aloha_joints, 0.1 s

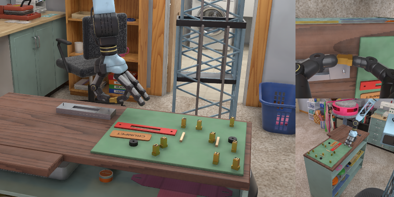R joints 67 82 30 97 -75 27 -63, 513 -375 842, 3 10 -99, 22 97 10, 26, tips 0 -26 157, 30 117 163, 0 23 160, -30 119 162. Torso joints 840. Camera 1850 -148 1359, -93 -7 -35, -9 100 3
[1.171, 1.425, 0.525, 1.695, -1.315, 0.463, -1.105, 0.17, 0.000, -0.026, 0.157, 0.030, 0.117, 0.163, 0.000, 0.023, 0.160, -0.030, 0.119, 0.162, 0.840]

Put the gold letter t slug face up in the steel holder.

[1.117, 1.395, 0.477, 1.730, -1.318, 0.393, -0.817, 0.07, 0.000, -0.019, 0.154, 0.030, 0.117, 0.163, 0.000, 0.012, 0.155, -0.030, 0.119, 0.161, 0.841]
